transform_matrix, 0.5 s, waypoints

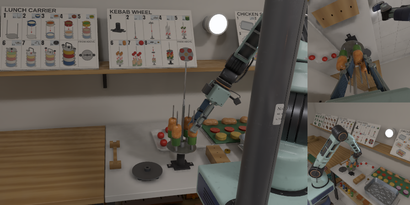R 456 43 202, 8 49 -87, -99 16 0, 35. Base. Camera -401 375 603, 93 -18 -32, -19 -98 1
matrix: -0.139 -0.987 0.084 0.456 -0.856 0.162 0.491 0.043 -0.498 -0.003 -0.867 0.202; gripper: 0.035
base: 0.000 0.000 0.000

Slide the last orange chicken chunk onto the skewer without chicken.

matrix: -0.140 -0.987 0.082 0.456 -0.856 0.163 0.491 0.043 -0.498 -0.001 -0.867 0.202; gripper: 0.046
